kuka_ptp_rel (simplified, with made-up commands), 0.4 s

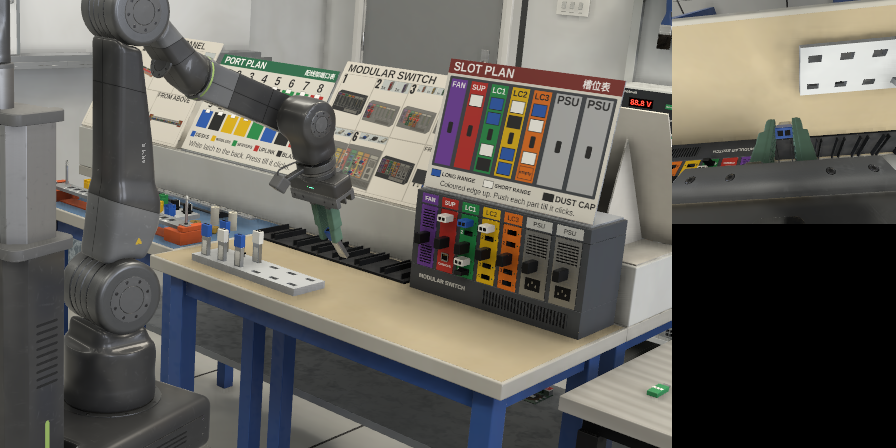R joints 16 9 101 2 50 -5, 443 -173 117, 34 -7 -94, 21 98 0, 18. Torso joints 286. Base. Camera -1108 -1046 574, 85 47 -24, 50 -86 7

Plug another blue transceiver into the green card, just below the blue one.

PTP_REL {A1 11.62, A2 -0.19, A3 1.96, A4 16.02, A5 -15.00, A6 -22.54}
GRIP(0.4)
